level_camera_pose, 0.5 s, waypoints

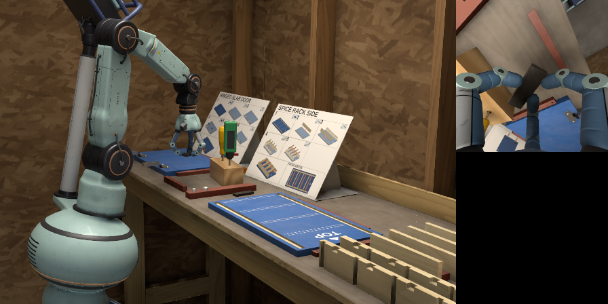R -136 439 2168, 1 100 0, -80 1 60, 27, tips 0 -23 132, 18 12 131, -17 12 131. Base. Camera 548, 0 19 98, 100 0 0
R466610792501600500420501560027t500500500i500500500m500500500 B500500500

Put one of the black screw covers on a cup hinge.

R450610821500600500400500505012t500505498i498497498m502498498
